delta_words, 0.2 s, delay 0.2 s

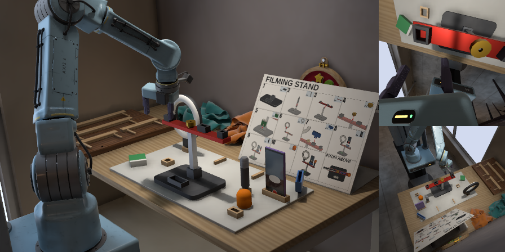R -96 512 1554, -4 98 21, 89 13 -44, 70. Base. Camera 738, -2 33 94, 100 7 0

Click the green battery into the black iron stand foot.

R left 61 down 49 away 35 tipaway 15 ccw 13 tipright 2 B500500500
